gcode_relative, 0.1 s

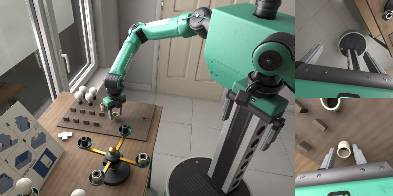R 475 -379 42, 0 0 -100, -99 -16 0, 46. L 411 252 443, 0 0 -100, 0 -100 0, 110. Base. Camera 850 454 840, -45 -66 -60, -84 54 4

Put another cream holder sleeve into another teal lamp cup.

T1 G91 G1 X0.0 Y0.0 Z0.0 A0.0 B0.0 C0.0 S27.2
